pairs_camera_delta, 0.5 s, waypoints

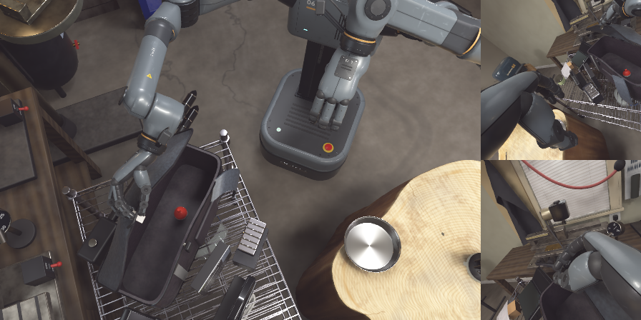R -225 112 896, 20 96 18, -97 21 -7, 11, tips 17 42 122, 25 61 124, 6 76 124, -14 63 121. L 179 -117 856, 3 38 92, 40 -85 34, 66, tips 17 -5 124, 27 -88 125, 6 -88 125, -16 -88 121. Camera 1219, -3 -39 -92

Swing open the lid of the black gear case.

R: position x=-26 y=-37 z=+6 rotation rx=-5.4 ry=+11.1 rz=-1.6 grip=-11 thumb thumb_x=+3 thumb_y=+17 thumb_z=-7 index index_x=-1 index_y=-10 index_z=-4 middle middle_x=+0 middle_y=-5 middle_z=-1 ring ring_x=+0 ring_y=-1 ring_z=+0 | L: position x=-25 y=+17 z=+16 rotation rx=-0.2 ry=+2.8 rz=+4.4 grip=-1 thumb thumb_x=+0 thumb_y=-1 thumb_z=+0 index index_x=+0 index_y=+0 index_z=+0 middle middle_x=+0 middle_y=+0 middle_z=+0 ring ring_x=+0 ring_y=+0 ring_z=+0
